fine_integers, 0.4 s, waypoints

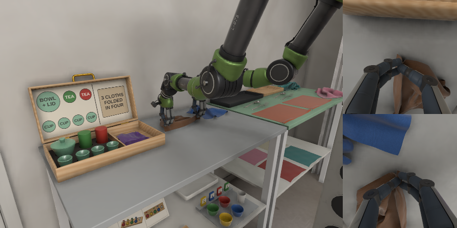R 628 -118 890, -3 0 -100, -100 1 3, 0, tips 0 -7 146, 12 5 147, -12 5 146. L 635 103 891, -2 0 -100, 100 -3 -2, 0, tips 0 3 142, 12 -5 145, -12 -5 145. Base. Camera -192 709 1290, 75 -58 -32, -61 -79 -1
62826,-11771,89004,21910,-22210,-288,0,0,-672,14567,1151,532,14693,-1152,476,14636,63538,10282,89148,-22477,-21707,259,0,0,331,14165,1151,-475,14480,-1152,-542,14525,0,0,0

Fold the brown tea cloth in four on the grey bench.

61496,-11769,94256,21970,-22278,-129,0,0,1748,13155,1151,-1312,13737,-1152,-1323,13730,61843,10369,94378,-22275,-22075,131,0,0,-1040,13429,1152,819,13859,-1152,832,13864,7,-22,-3
